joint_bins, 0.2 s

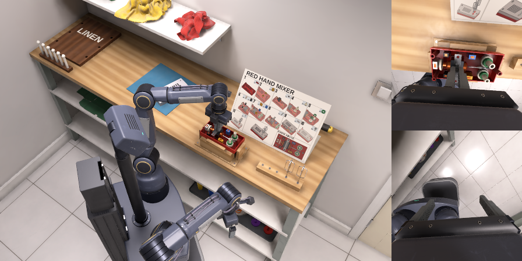R joints -41 -12 -21 108 -23 91 22, 296 -242 67, 0 0 -100, -1 -100 0, 110. L joints -22 11 1 79 -19 98 59, 406 176 127, 0 0 -100, 60 -80 0, 7. Torso joints 298. Base. Camera 17 -838 1484, 17 60 -79, 95 -30 -2

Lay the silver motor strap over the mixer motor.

128 128 128 128 128 128 128 255 129 128 128 130 128 126 128 10 128 128 128 128
